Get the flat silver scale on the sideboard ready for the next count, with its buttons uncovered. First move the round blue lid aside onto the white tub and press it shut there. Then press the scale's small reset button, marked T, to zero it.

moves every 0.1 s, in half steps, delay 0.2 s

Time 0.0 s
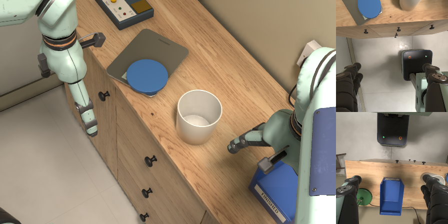C556 R563672332500600500444500583152t500408677i515590678m485590678e536599247 L465691385500600500556500417152t500592677i515409678m485409678e408593324

hold
L510504513500498500500t500496500i500504500m500504500
L523512533501492502500t500493500i500508500m500508500
L539520556501488502500t500490500i500510500m500510500
L553524573501484502500t500494500i500499500m500499500
L559528581501482502500t500492503i500505502m500505502
L558528584504480502500t500502500i500502500m500502500
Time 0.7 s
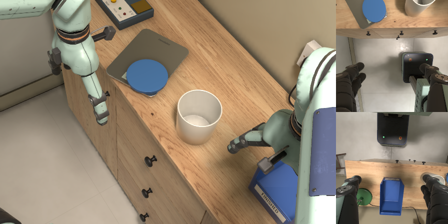C556 R563672332500600500444500583152t500408677i515590678m485590678e536599247 L473694396499600500563501422142t500582677i515418678m485418678e417593335

L558528584504480502500t500500499
L560528583504482502500t500500498i500501499m500501499
L560530585503482500500t500498499i500499499m500499499
L560530585504482499500t500488503i500509502m500509502
L557534582506482501500t500499500i500501500m500501500
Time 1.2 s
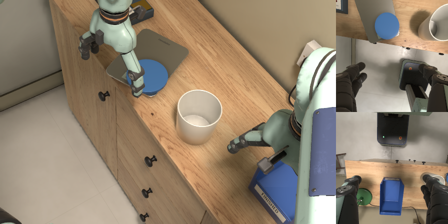C556 R563672332500600500444500583152t500408677i515590678m485590678e536599247 L487701416496600501574503433137t500580677i515421679m485421679e431598353

L558538579504480502500t500497501i500503501m500503501
L555546576504482502500t500488501i500509501m500509501
L551556572504484502500t500500499i500500499m500500499
L537562553503488500500t500492500i500506500m500506500
L522562531t500510498i500494498m500494498
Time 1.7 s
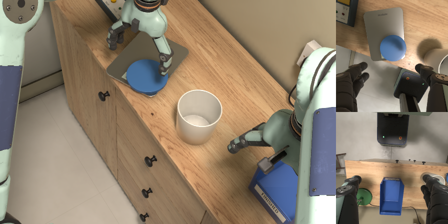C556 R563672332500600500444500583152t500408677i515590678m485590678e536599247 L503712437494600502584506447119t500569679i515428680m485428680e450611371

L508544514503498498500
L502518503i500494499m500494499
L500502500
hold
hold
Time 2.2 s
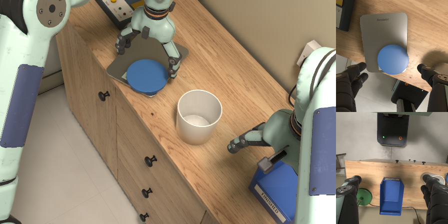C556 R563672332500600500444500583152t500408677i515590678m485590678e536599247 L507723443494600503587506451132t500578677i515423678m485423678e458619378

hold
L500522503
L499546506
L498564507
L499564506e507528522
L501552502e505524519
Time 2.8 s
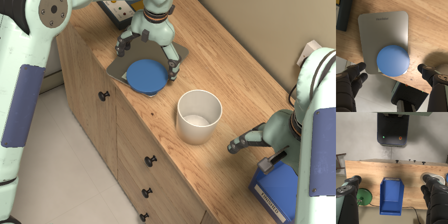C556 R563672332500600500444500583152t500408677i515590678m485590678e536599247 L507729444494600503587506450134t500579677i515423678m485423678e459622381

L501536502e504516512
L500524500e503510508
L500518500
hold
hold
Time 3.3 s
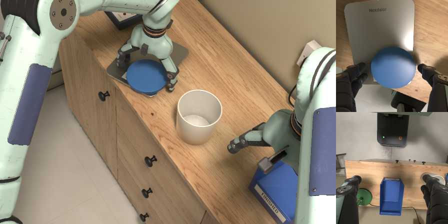C556 R563672332500600500444500583152t500408677i515590678m485590678e536599247 L507740444494600503587506450134t500579677i515423678m485423678e460627384

L500504500
L500506500500500500500
hold
hold
hold
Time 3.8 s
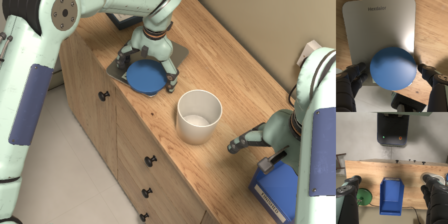C556 R563672332500600500444500583152t500408677i515590678m485590678e536599247 L507741444494600504587507451134t500579677i515422678m485422678e461627384

L497500500
L497498500t500496500i500502500m500502500
Lt500493500i500506500m500506500
Lt500490500i500509500m500509500
Lt500491500i500511500m500511500
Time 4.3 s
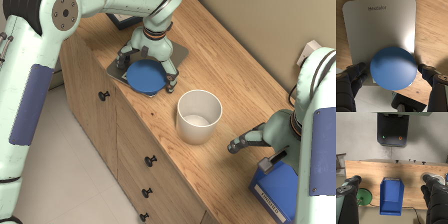C556 R563672332500600500444500583152t500408677i515590678m485590678e536599247 L507741444494600504587507451131t500577677i515423678m485423678e461627384

Lt500493500i500511500m500511500
Lt500502500i500506500m500506500
Lt500504501i500502501m500502501
Lt500501501
Lt500496501i500505501m500505501
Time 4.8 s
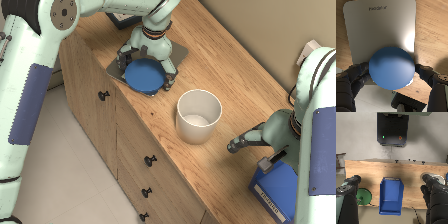C556 R563672332500600500444500583152t500408677i515590678m485590678e536599247 L507741444494600504587507451116t500571677i515432677m485432677e460627384

Lt500496500
Lm500506500
hold
Li500505500
Lt500497500
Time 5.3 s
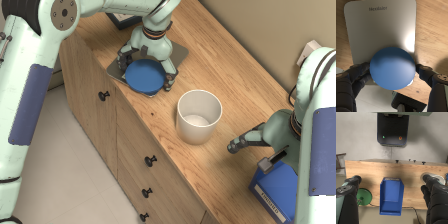C556 R563672332500600500444500583152t500408677i515590678m485590678e536599247 L507741444494600504587507451116t500571677i515433678m485433678e461627384

hold
L502500499
L502494499
L502484499
L500466500500502500500
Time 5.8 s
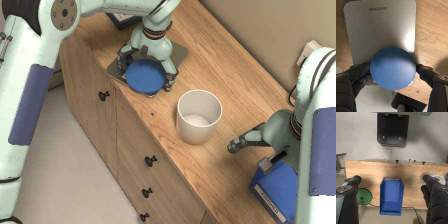C556 R563672332500600500444500583152t500408677i515590678m485590678e536599247 L507741444494600504587507451115t500572677i515434678m485434678e461626384

L500448500500504500500
L500432500500514500500
L500420500500526500500
L502412499500532500500
L505412493498534501500
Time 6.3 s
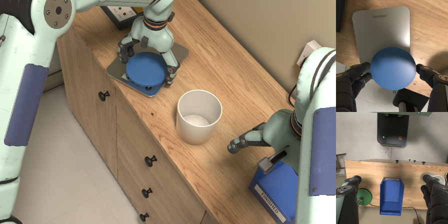C556 R563672332500600500444500583152t500408677i515590678m485590678e536599247 L507728444494600504583507444115t500572676i515435678m485434678e458621380

L520424477498534501500
L535438460500534500500
L542462449500530500500
L542482449498526501500
L535494460498520501500
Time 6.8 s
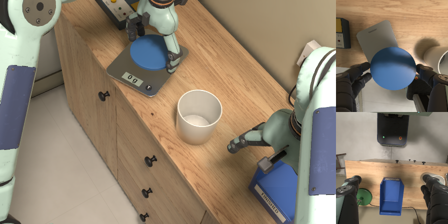C556 R563672332500600500444500583152t500408677i515590678m485590678e536599247 L512708438496600506561507421115t500572676i515435678m485434678e455613373

L526498472498514501500
L513498484e498500501
L503500495500502500500
hold
hold
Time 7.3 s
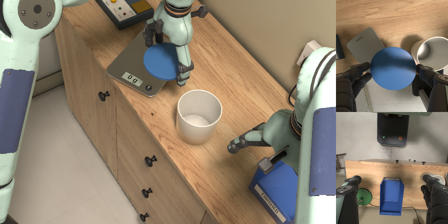C556 R563672332500600500444500583152t500408677i515590678m485590678e536599247 L519707430496600506550507414115t500572676i515435678m485434678e456612371

L502500499
hold
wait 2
L515500480
L532502460
L551502439
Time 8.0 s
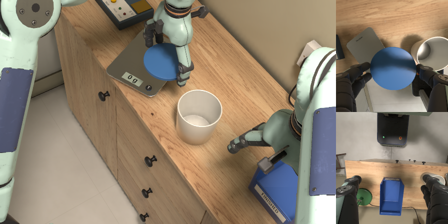C556 R563672332500600500444500583152t500408677i515590678m485590678e536599247 L519707430496600506550507414115t500572676i515435678m485434678e456612371

L561502429
L566502422
L565504424
L556520435
L543536451
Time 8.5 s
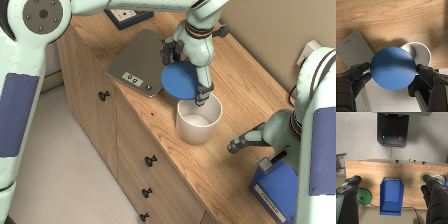C556 R563672332500600500444500583152t500408677i515590678m485590678e536599247 L532708414496600506550507414115t500572676i515435678m485434678e462610367

L523542474
L508534491
L499526498
L498520501
L500516500
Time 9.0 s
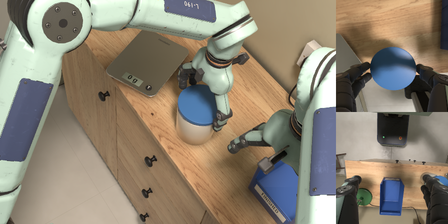C556 R563672332500600500444500583152t500408677i515590678m485590678e536599247 L541716403496600506550507414115t500572676i515435678m485434678e469612366

L500514500
L500510500
L500506500
hold
hold
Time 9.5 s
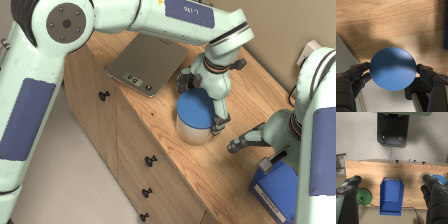C556 R563672332500600500444500583152t500408677i515590678m485590678e536599247 L541720404496600506550507414115t500572676i515435678m485434678e469613367

L500504500
hold
L500504500
hold
hold
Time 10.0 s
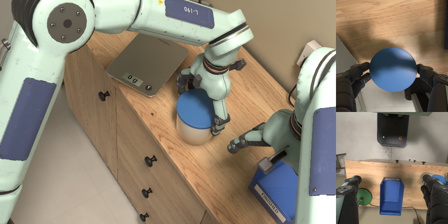C556 R563672332500600500444500583152t500408677i515590678m485590678e536599247 L541721404496600506550507414115t500572676i515435678m485434678e469614368

Li500502501m500502501
Lt500499500i500501500m500501500
L500500500t500501500i500499500m500499500
hold
Lt500501500i500499500m500499500
Lt500501500i500499500m500499500
Lt500503500i500497500m500497500
Lt500504500i500496500m500496500
Lt500501500i500495500m500496500
Lt500498500i500497500
Lt500497500
L500498500
L499494498
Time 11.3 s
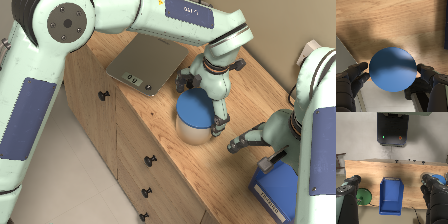C556 R563672332500600500444500583152t500408677i515590678m485590678e536599247 L541721404496600506550507414123t500574676i515429678m485429678e469614368

L499472498498500497500t500499500e484494502
L500454497493500495500
L497464500
hold
hold
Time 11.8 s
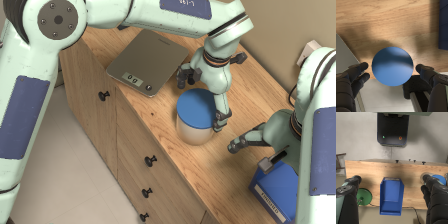C556 R562672332500600500444500583152t500408677i515590678m485590678e536599247 L541714403499600503550503414122t500573676i515429678m485429678e466612367

Lt500498500i500502500m500502500
Lt500495500i500506500m500506500
Lt500491500i500509500m500509500
Lt500489500i500511500m500511500
Li500506500m500506500
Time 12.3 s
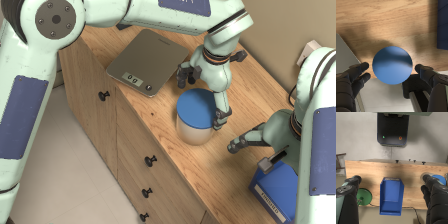C556 R563672332500600500444500583152t500408677i515590678m485590678e536599247 L541714403498600503550503414112t500568676i515434678m485434678e466612367

Lt500494500i500506500m500506500
Lt500503501
Lt500493501i500512500m500512500
Lt500502500i500501500m500501500
Lt500498499
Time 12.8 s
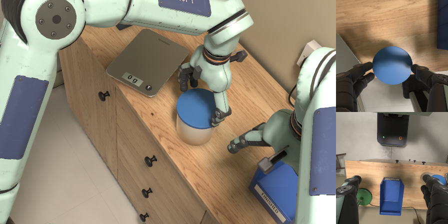C556 R563672332500600500444500583152t500408677i515590678m485590678e536599247 L541714403498600503550503414094t500561677i515445678m485445678e466612367

Lt500500499
L502508499t500498500
L502516499
L500520500
L498520501
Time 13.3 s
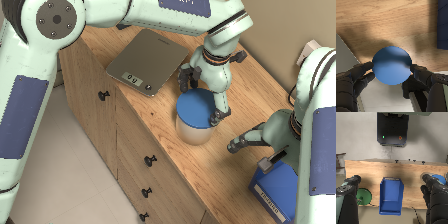C556 R563672332500600500444500583152t500408677i515590678m485590678e536599247 L541715403498600503550503414093t500558676i515444678m485443678e466612367

L498524501
L498532501m500500501
L498538501i500500501
L497542502
L497542502t500501501
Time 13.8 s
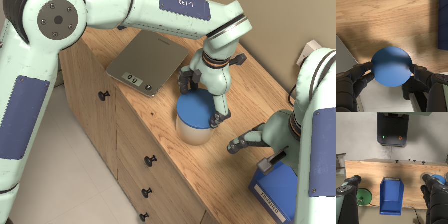C556 R562671331500600500444500583152t500408677i515590678m485590678e536599247 L541716403499600504550504414093t500558676i515443677m485442677e467613368

Li500501501m500502502
hold
Lt500502501
L497540502i500502501
L497526502m500503502
L497510502t500502502
L497494502
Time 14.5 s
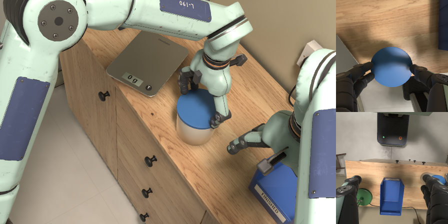C556 R562672331500600500444500583152t500408677i515590678m485590678e536599247 L541716403499600504550504414093t500558676i515443678m485443678e467613368

L498484501t500504501i500498500m500499501
L498484501t500508500i500494500m500494500
Lt500509499i500490500m500490499
L500498500t500509499i500489500m500488499
Lt500509499i500489499m500488499
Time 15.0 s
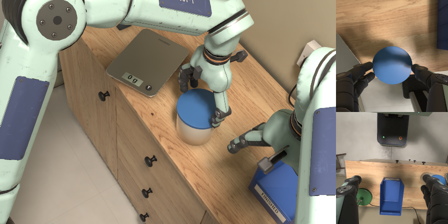C556 R563671332500600500444500583152t500408677i515590678m485590678e536599247 L541714403498600503550503414104t500566677i515439679m485439679e466612367

hold
hold
Lt500501500i500498500
hold
hold
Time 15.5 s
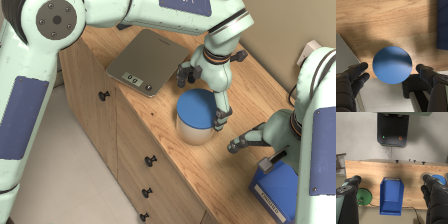C556 R563672332500600500444500583152t500408677i515590678m485590678e536599247 L541714403498600503550503414124t500574676i515428678m485428678e466612367

L500502500
L500512500
L500522500
L500524500
L500522500
L500516500
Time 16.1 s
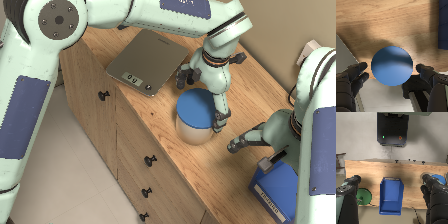C556 R563672332500600500444500583152t500408677i515590678m485590678e536599247 L541717403498600503550503414125t500574677i515427678m485428678e467612368

L499508498
L500502500
hold
Lt500497500i500502500m500501500
Lt500493500i500506500m500505500
Lt500490500i500509500m500508500
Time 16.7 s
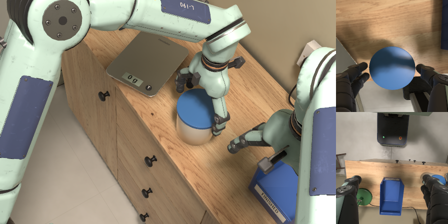C556 R563672332500600500444500583152t500408677i515590678m485590678e536599247 L541719403498600503550503414124t500574677i515427678m485428678e468613368

Lt500491500i500505500m500510500
Lt500502500i500501500m500501500
Lt500499501i500503501m500502501
Lt500496501i500505501m500503501
L502498499i500504501
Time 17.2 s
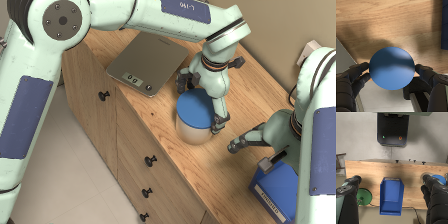C556 R563672332500600500444500583152t500408677i515590678m485590678e536599247 L541719403498600503550503414116t500570676i515432678m485432678e468613368

L502494499t500493501i500505500m500505500
L500490500
L500490500i500505500
L499494498
hold
hold
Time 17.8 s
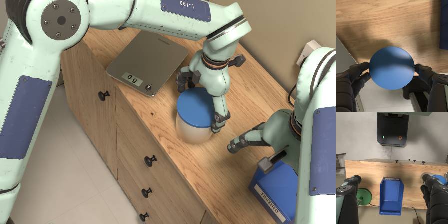C556 R563672332500600500444500583152t500408677i515590678m485590678e536599247 L541718403498600503550503414114t500570677i515433678m485433678e467613368

hold
L500506500t500486501i500511501m500510501
L500514500t500485501m500511501
L500512500t500495500i500504500m500504500
Lt500501500i500499500m500499500
L500502500t500502500i500499500m500499500
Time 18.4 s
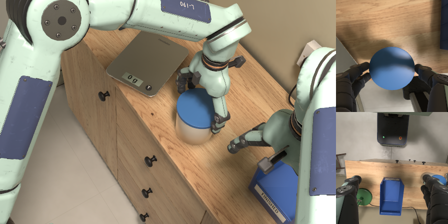C556 R563672332500600500444500583152t500408677i515590678m485590678e536599247 L541719403498600503550503414113t500569677i515434678m485433678e468613368

Li500499500m500499500
Lt500501500i500499500m500499500
Lt500503500i500496500m500497500
Lt500505500i500494500m500494500
Lt500504500m500495500
hold
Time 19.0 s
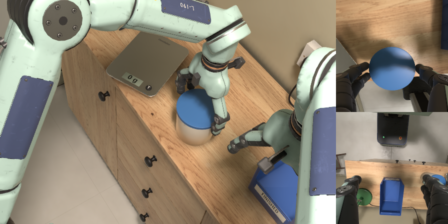C556 R563672332500600500444500583152t500408677i515590678m485590678e536599247 L541720403498600503550503414121t500573677i515430678m485430678e468613368

hold
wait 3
L500496500
L500482500
L497464502
L484452518
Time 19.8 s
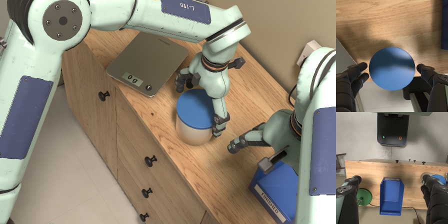C556 R563672332500600500444500583152t500408677i515590678m485590678e536599247 L541719403498600503550503414127t500576677i515426678m485426678e468613368

L469450538
L449468561504500502500
L437488578507500505500e471502512
L429502584511500507500e474506515
L430506586511500507500
